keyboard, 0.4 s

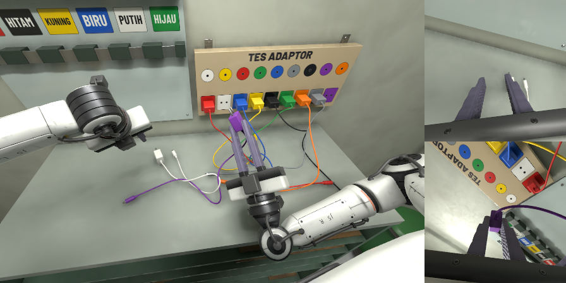R 68 288 357, -23 -47 85, -83 56 8, 23. L -230 366 392, -18 80 58, 86 -15 48, 40. Base. Head -22 43. Camera 501, 0 68 73, 100 0 0

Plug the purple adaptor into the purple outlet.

R> d9 r1 w2 e2 j1 x23 L> d32 f41 w34 i1 e9 j9
